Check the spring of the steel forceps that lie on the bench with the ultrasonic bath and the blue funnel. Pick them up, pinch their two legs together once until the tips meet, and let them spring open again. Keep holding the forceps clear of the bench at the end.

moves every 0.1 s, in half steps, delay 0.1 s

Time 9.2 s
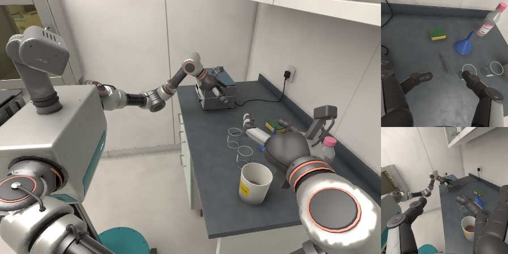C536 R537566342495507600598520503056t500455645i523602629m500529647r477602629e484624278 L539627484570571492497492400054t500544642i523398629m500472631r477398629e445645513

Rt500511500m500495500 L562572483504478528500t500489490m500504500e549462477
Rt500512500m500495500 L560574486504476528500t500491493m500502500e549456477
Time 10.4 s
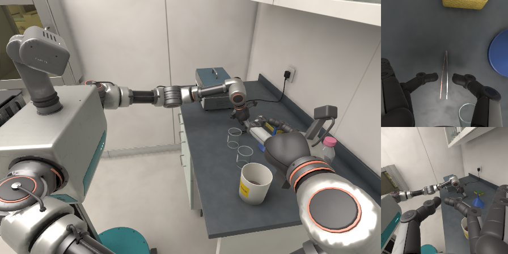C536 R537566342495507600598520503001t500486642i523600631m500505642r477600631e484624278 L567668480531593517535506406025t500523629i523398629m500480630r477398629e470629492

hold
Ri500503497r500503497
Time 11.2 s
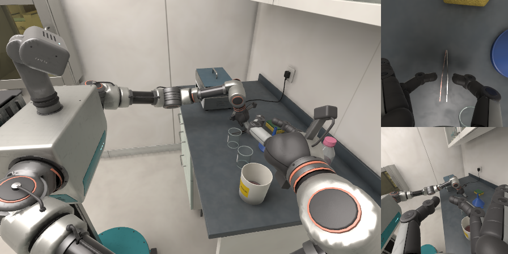C536 R537566342495507600598520503017t500481645i523600632m500517646r477600632e484624278 L567670480531593518535506407026t500523629i523398629m500479631r477398629e470630492

L498510501500498500500
L497508502
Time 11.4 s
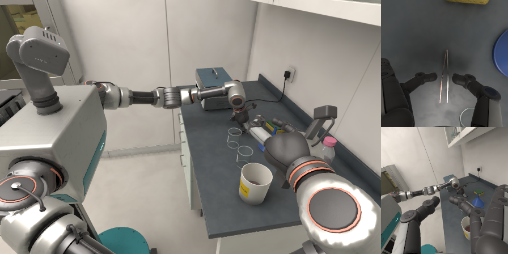C536 R537566342495507600598520503017t500481645i523600632m500517646r477600632e484624278 L567671480531593518536506407026t500523629i523398629m500479631r477398629e469630492

L497508499
L497510499
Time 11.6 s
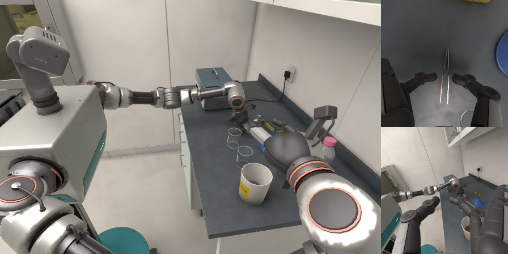C536 R537566342495507600598520503017t500481645i523600632m500517646r477600632e484624278 L566673480531593518536506407026t500523629i523398629m500479631r477398629e469631493

L500510500
L500510500
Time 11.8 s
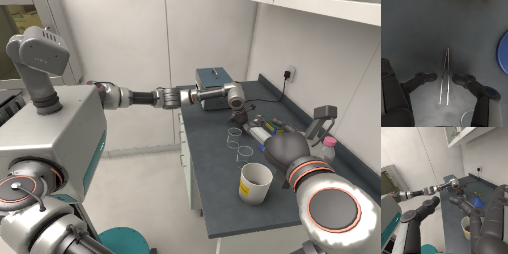C536 R537566342495507600598520503017t500481645i523600632m500517646r477600632e484624278 L566674480531593518536506407026t500523629i523398629m500479631r477398629e469632493

L500510500
L500508500
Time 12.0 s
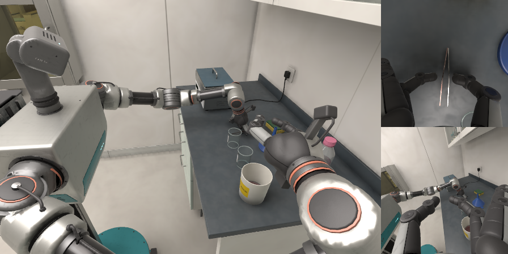C536 R537566342495507600598520503017t500481645i523600632m500517646r477600632e484624278 L566674480531593518536506407026t500523629i523398629m500479631r477398629e469632492

L500506500
L500506500
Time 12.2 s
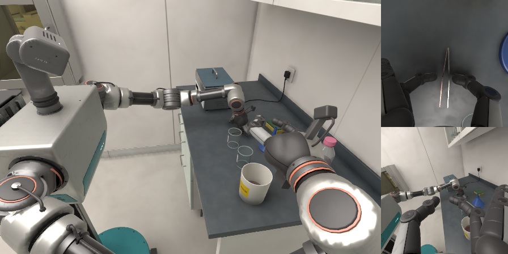C536 R537566342495507600598520503017t500481645i523600632m500517646r477600632e484624278 L566675480531593518536506407026t500523629i523398629m500479631r477398629e468632492

L500506500
L500506500
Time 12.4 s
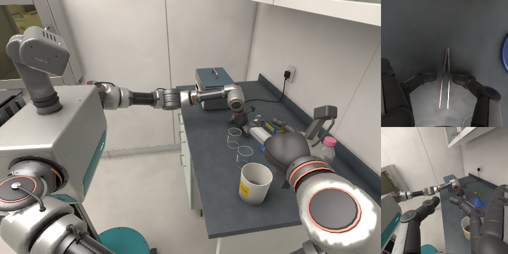C536 R537566342495507600598520503017t500481645i523600632m500517646r477600632e484624278 L566676480531593518536506407026t500523629i523398629m500479631r477398629e468633492

L500506500
L500506500
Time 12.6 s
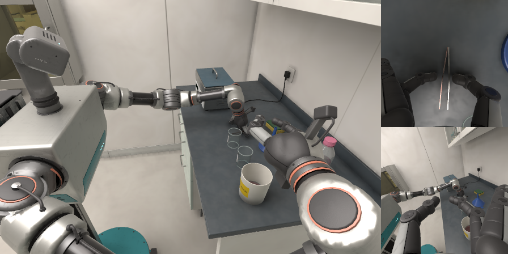C536 R537566342495507600598520503017t500481645i523600632m500517646r477600632e484624278 L566676480531593518536506407026t500523628i523398629m500479631r477398629e468633492

L500506500
L500508500t500500501
L498510501
L500500500500500500500r500501501
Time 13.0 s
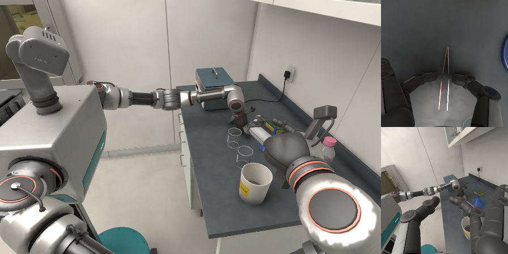C536 R537566342495507600598520503017t500481645i523600632m500517646r477600632e484624278 L566677480532593518536505407025t500522628i523398629m500479631r477397629e468633492

Lt500501502
L501502502r500500499
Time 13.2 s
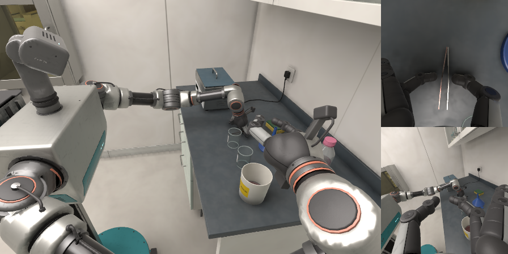C536 R537566342495507600598520503017t500481645i523600632m500517646r477600632e484624278 L566677480532593517536505407025t500522628i523398629m500479631r477398630e468633492

hold
Lr500499499
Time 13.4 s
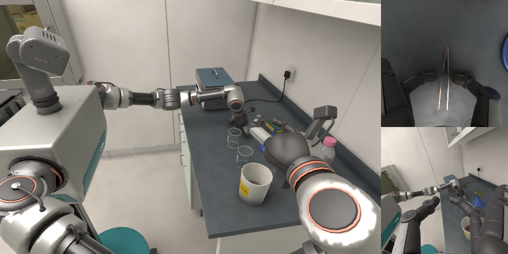C536 R537566342495507600598520503017t500481645i523600632m500517646r477600632e484624278 L566676480532593517536505407026t500522629i523398629m500479631r477398630e468633492

Lr500497497
L498502501t500497501m500503500r500498498
L498498501t500495500m500505500
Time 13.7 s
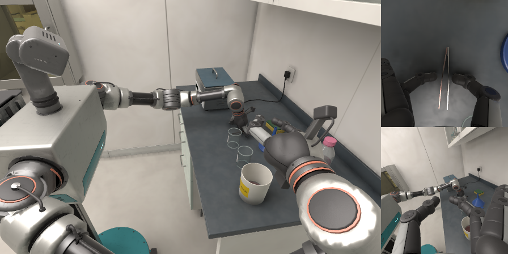C536 R537566342495507600598520503017t500481645i523600632m500517646r477600632e484624278 L566676480532593518536505407025t500522629i523398629m500479631r477399631e468633493

L497496499m500505500
L497494499t500496500m500505500
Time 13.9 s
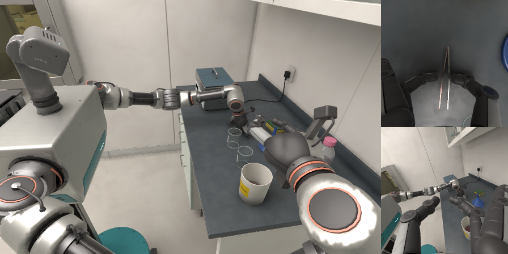C536 R537566342495507600598520503017t500481645i523600632m500517646r477600632e484624278 L566676480531593518536505407020t500520629i523398629m500482631r477400631e468633493

Lt500497500m500505500
Lt500497500m500505500
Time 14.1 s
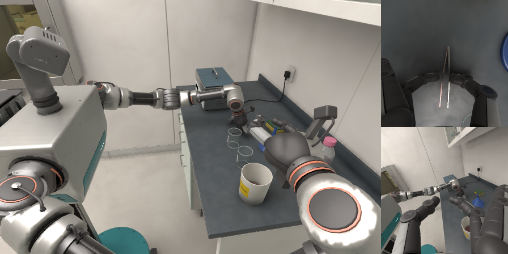C536 R537566342495507600598520503017t500481645i523600632m500517646r477600632e484624278 L566676480531593518536505407016t500518629i523398629m500484631r477400632e468633493

Lt500497500m500505500
Lt500496500m500505500
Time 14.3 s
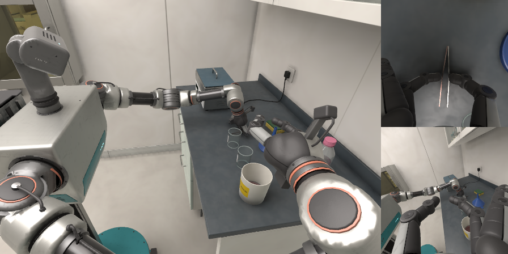C536 R537566342495507600598520503017t500481645i523600632m500517646r477600632e484624278 L566675480531593518536505407011t500516630i523398629m500488631r477400632e468633493

Lt500496499m500505500
Lt500500499m500501499
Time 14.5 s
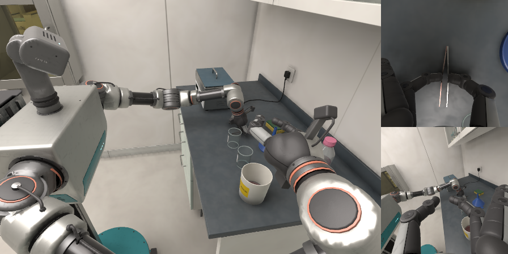C536 R537566342495507600598520503017t500481645i523600632m500517646r477600632e484624278 L566675480531593518536505407007t500515630i523398629m500490631r477400632e468633493

Lr500498498
Li500501501
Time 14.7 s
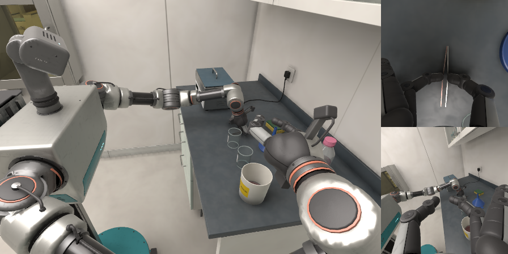C536 R537566342495507600598520503017t500481645i523600632m500517646r477600632e484624278 L566675480532593518536505407007t500515629i523398629m500490631r477400632e468633493

Lt500499500m500502500r500499499
Li500502501m500502500
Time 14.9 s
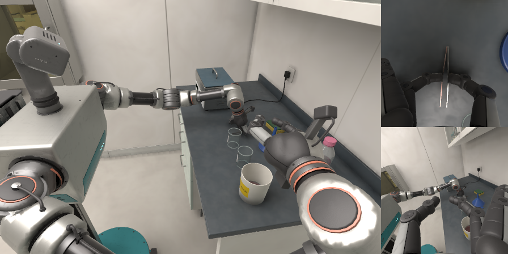C536 R537566342495507600598520503017t500481645i523600632m500517646r477600632e484624278 L566675480531593518536505407008t500515629i523398630m500490630r477401633e468633493

hold
hold
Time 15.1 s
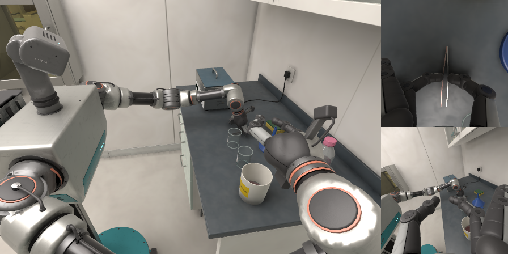C536 R537566342495507600598520503017t500481645i523600632m500517646r477600632e484624278 L566675480532593518536505407006t500515629i523400631m500491631r477402633e468633493

Lt500499499i500501501m500502499
Li500502502r500498498
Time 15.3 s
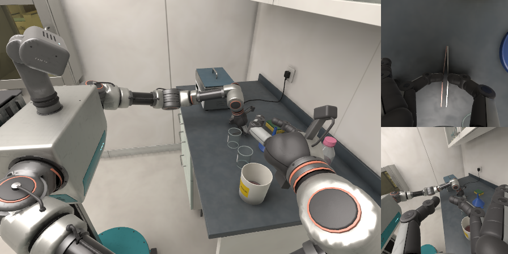C536 R537566342495507600598520503017t500481645i523600632m500517646r477600632e484624278 L566675480532593518536505407006t500515629i523400631m500491631r477402633e468633493

L500498500
L500496500t500499499i500503502r500498499
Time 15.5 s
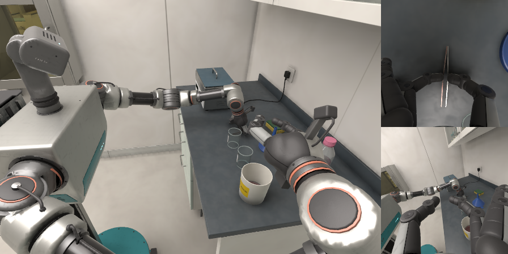C536 R537566342495507600598520503017t500481645i523600632m500517646r477600632e484624278 L566675480531593518536505407005t500514629i523401632m500491631r477402634e468633493

L500494500
L500494500t500499500i500501501
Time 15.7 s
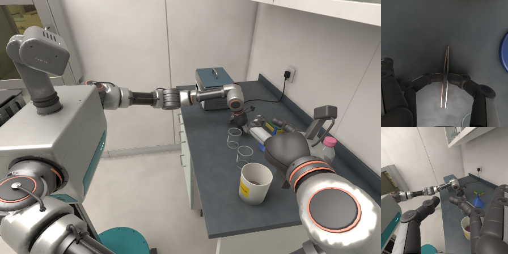C536 R537566342495507600598520503017t500481645i523600632m500517646r477600632e484624278 L566675480532593518536505407005t500514629i523403633m500491631r477402634e468633493

L500494500m500502499r500500499
L500492500r500502501
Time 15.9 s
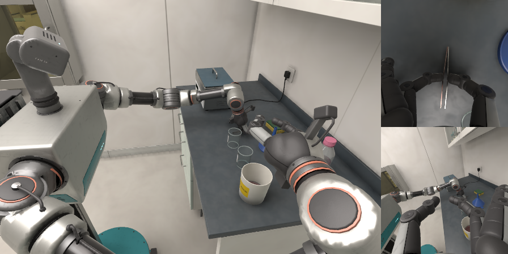C536 R537566342495507600598520503017t500481645i523600632m500517646r477600632e484624278 L566674480532593518536505407005t500514629i523403634m500491631r477401632e468632493

L500488500r500502502
L500484500
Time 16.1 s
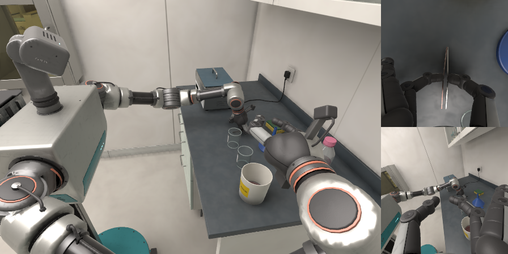C536 R537566342495507600598520503017t500481645i523600632m500517646r477600632e484624278 L566673480532593518536505407005t500514629i523403634m500492630r477402633e468632493

L500476500t500498499
L500472500r500500499
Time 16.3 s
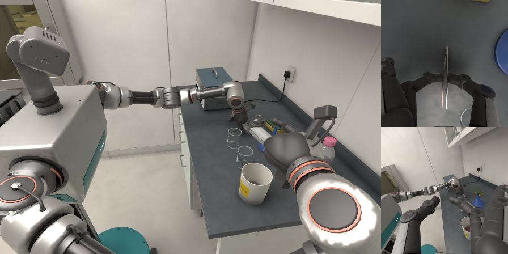C536 R537566342495507600598520503017t500481645i523600632m500517646r477600632e484624278 L566671480531593518536505407005t500514629i523403634m500492630r477402634e468631493

L500482500r500498498
Lr500498498
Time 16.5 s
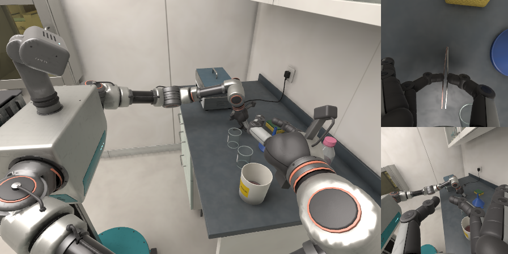C536 R537566342495507600598520503017t500481645i523600632m500517646r477600632e484624278 L566668480532593518536505407004t500514629i523403634m500492630r477403634e469630494

Lm500502499
hold
